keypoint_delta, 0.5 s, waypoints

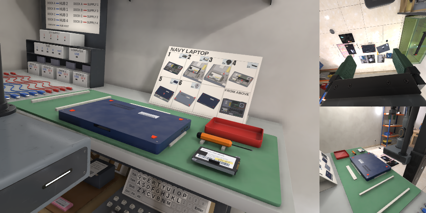R -39 -120 -56, 0 100 0, 41 0 91, 94. Base. Camera 257, 3 27 96, 99 -12 0

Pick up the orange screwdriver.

R501500500499500499499500499 B603500501
